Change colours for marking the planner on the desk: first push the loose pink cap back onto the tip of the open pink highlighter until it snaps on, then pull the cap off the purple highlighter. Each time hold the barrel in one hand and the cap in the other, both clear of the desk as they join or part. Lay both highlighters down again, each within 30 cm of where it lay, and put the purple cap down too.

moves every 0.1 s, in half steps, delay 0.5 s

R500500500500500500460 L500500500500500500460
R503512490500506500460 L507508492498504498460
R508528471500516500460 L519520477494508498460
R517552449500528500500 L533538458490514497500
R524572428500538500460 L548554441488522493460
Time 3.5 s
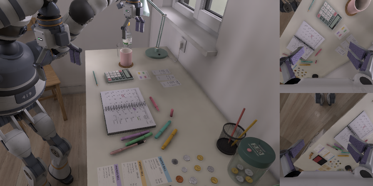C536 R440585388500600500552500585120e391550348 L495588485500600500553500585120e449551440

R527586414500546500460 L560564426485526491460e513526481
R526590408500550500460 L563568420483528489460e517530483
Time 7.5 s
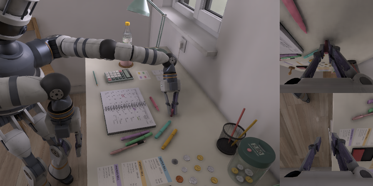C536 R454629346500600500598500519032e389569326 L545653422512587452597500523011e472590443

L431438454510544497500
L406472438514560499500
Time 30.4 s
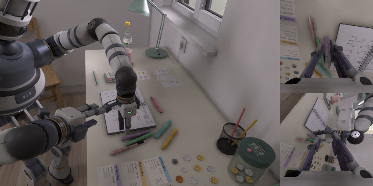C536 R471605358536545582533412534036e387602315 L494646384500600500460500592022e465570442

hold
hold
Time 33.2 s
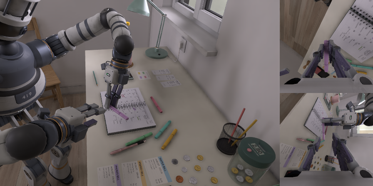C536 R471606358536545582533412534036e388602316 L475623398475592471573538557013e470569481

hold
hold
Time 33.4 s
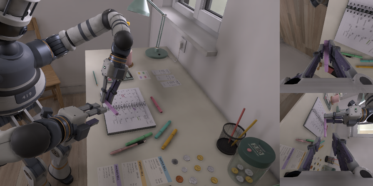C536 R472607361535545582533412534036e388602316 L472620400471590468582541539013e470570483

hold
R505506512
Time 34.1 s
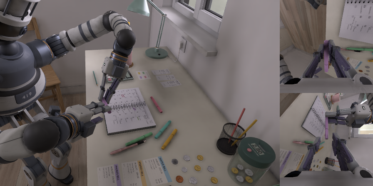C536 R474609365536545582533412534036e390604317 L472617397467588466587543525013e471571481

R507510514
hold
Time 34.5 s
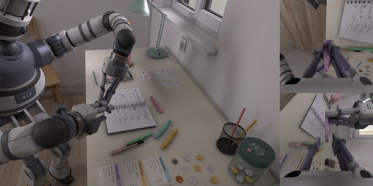C536 R477612370535545582533412534036e392605319 L472617397467588466587543525013e471571481

hold
hold
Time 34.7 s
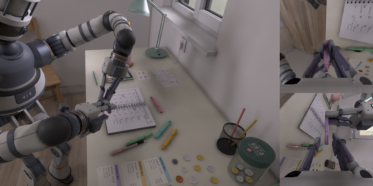C536 R478614374535545582533412534036e393606320 L472617397467588466587543525013e471571481

hold
hold
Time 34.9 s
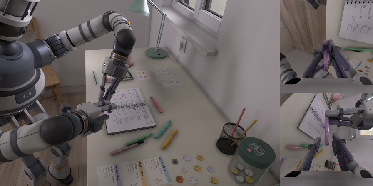C536 R478614374535545582533412534036e393606320 L472617397467588466587543525013e471571482

hold
hold
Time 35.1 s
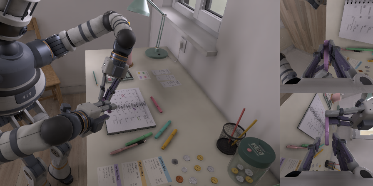C536 R478614374536545582534412534036e393606320 L472617397467588466587543525013e471571482

hold
R504500492
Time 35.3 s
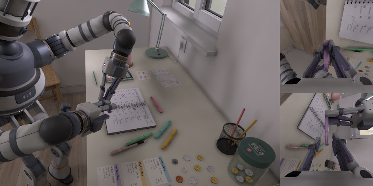C536 R478614374536545581534412534023e393606320 L472617397467588466587543525013e471571481

R507496480
R514492461
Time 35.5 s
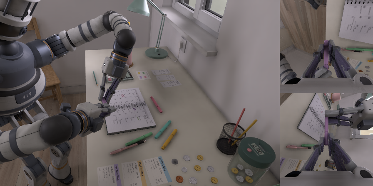C536 R478614374536545581533412534011e393606320 L472617397467588466587543525013e471571481

R519488453 L500500500
R519490457500500500500
R514492467
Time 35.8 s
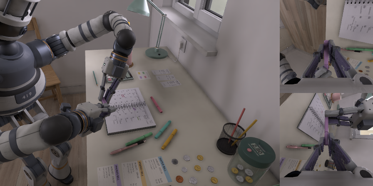C536 R478614374536545581533412534011e393606320 L472617397467588466587543525013e471571481

R509494479
R504498492
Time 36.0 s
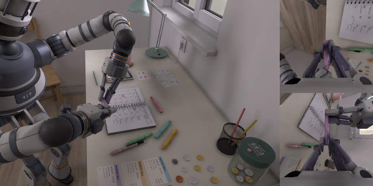C536 R479614371536545582533412534011e393606320 L472617397467588466587543525013e471571481

hold
hold
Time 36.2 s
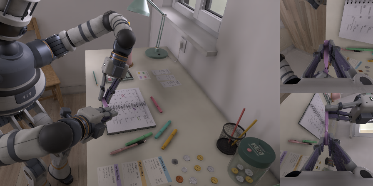C536 R481613366536545582533412534011e395605321 L472618397467588466587543525013e471571482

R502504492492500493500 L499508510504492500500
R499512488481498485500 L501518516510480501500
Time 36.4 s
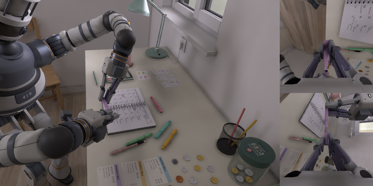C536 R482612363536545582533412534011e397603323 L472618397467588466587543525013e471571481

R484530503462496470500 L514530505522456505500
R470550526443494457500 L529538484534436506500
R458562541433490450500 L538542472540424504500e496478436
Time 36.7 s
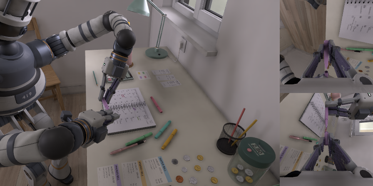C536 R482612363536545582533412534011e397603323 L472618397467588466587543525013e471571481

R457564545429488450500 L540546469538420502500
R455564547425486456500 L542546471534418498500
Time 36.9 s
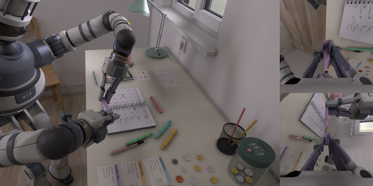C536 R483612362537546581532412536011e397603323 L472618398467588466587542527013e471571482

R455564545423484461500 L542546471532418496500
R455564545420480467500 L542544469532416492500
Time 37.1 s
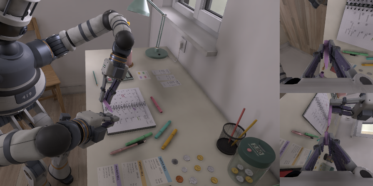C536 R482614362540552576524414546011e394603320 L473621399470590467582542540013e470570482

R459566543424482471500 L542546469527414490500
R470574532443488477500 L542546469523414487500e483504419
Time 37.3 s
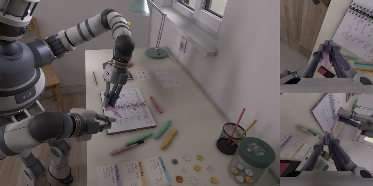C536 R477622367550562560505429570011e384604313 L478626396477594475562534571013e470567472

R481584519463492486500 L538552472521418487500
R493574508484496495500 L531566476517436489500
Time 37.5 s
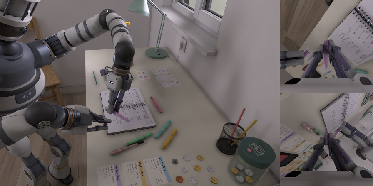C536 R474627370556567549495443582011e382603312 L481630393482596479546527585013e469566469

R498554502494498498521 L519580485511458491500
R500528500e500526502 L510574493504480494500
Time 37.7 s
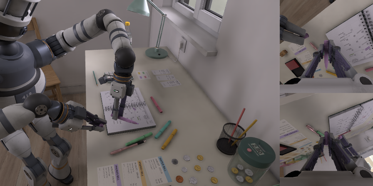C536 R469634375562571534484469594011e382600312 L485634391488598486520516597013e468565460

Re498514500 L502554498500494496510
L500528500500500498508
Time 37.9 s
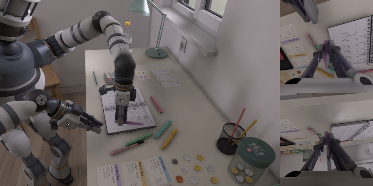C536 R466641379567571521478492597011e385600314 L489639388495600493491507599013e466565452

L500510500500500500500
hold
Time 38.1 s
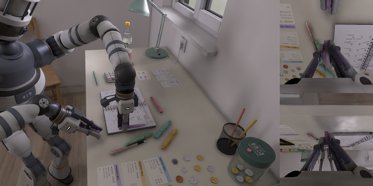C536 R465650380568571517476500597011e386605315 L493647385500600500465500594013e465570442

hold
L500502500
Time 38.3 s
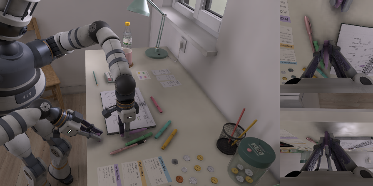C536 R465652380569571517476500597011e386606315 L494653384501600501460500592013e465571440

hold
hold
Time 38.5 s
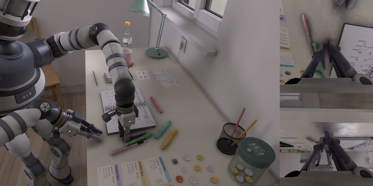C536 R465652380569571517476500597015e386606315 L493656384502600501460500592013e465573440

R500480500 L500484500
R500456498500500500518 L500460500500500500529
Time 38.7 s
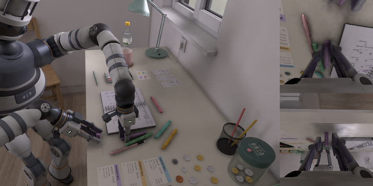C536 R465653380568571517476500597032e386606315 L494656384502600501460500591021e465573440

R496426492 L500428500
R489410485e481446489 L500410500e489468515
R482408471 L500404500
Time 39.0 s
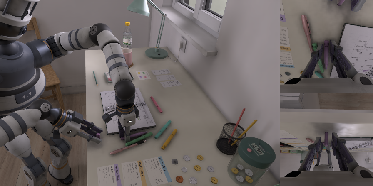C536 R465652380568571517476500597032e386606315 L494656384502600501460500592021e465573440

R476420461 L500412500
R480440465 L500432500
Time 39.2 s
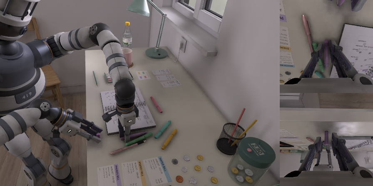C536 R465650380569571517476500597032e386606315 L494654384502600501460500592021e465572440

R484460475 L500454498
R493480488 L500478500
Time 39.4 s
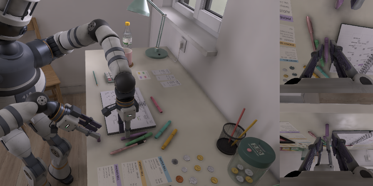C536 R464642379569571517476500597035e385601314 L494646384502600500460500592021e464569441

L500492500
hold
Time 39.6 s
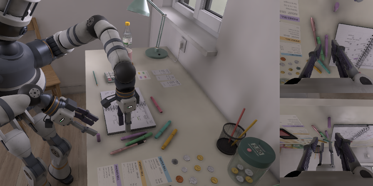C536 R462633375569571517476500597050e382596313 L494637384502600500460500591041e463566443

hold
hold
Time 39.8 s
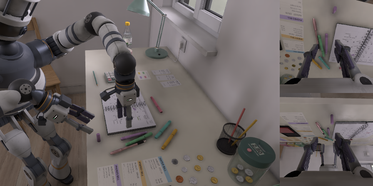C536 R460627372569571517476500597050e377591310 L494630384502600500460500592050e461563443

hold
hold
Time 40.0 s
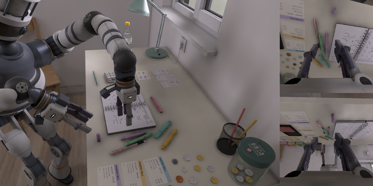C536 R459626371569571517476500597050e376590310 L493629384502600501460500592050e460562443

hold
hold
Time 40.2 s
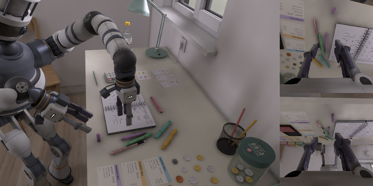C536 R459626371569571517476500597050e376590310 L493629384502600501460500592050e460562443

hold
hold
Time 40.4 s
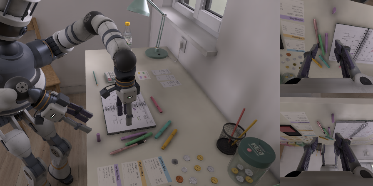C536 R459626371569571517476500597050e376590310 L493629384502600501460500592050e460563443

hold
hold
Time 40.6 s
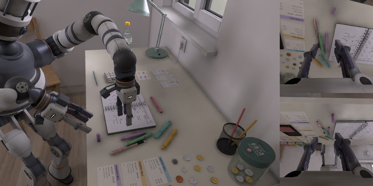C536 R459626371569571517476500597050e376590310 L493629384502600501460500592050e460563443

hold
hold
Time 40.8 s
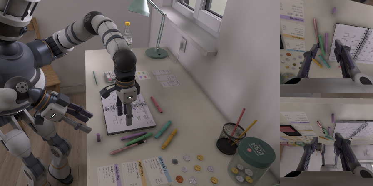C536 R459626371569571517476500597050e376590310 L493629384502600501460500592050e460563443

done
